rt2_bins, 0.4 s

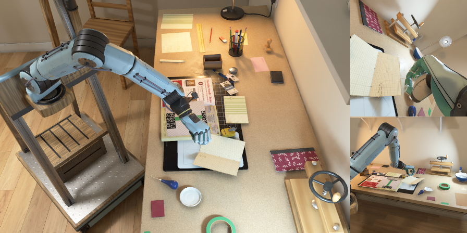R 857 240 116, 33 -23 -91, 94 13 31, 0, tips 17 39 106, 19 51 108, 7 43 68, -10 41 60, -22 40 55. Camera 1384 -360 1152, -51 45 -73, 70 71 -5

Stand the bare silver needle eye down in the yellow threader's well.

0 124 166 128 91 122 193 254 128 128 128 128 128 128 128 128 128 128 128 128 128 128 128
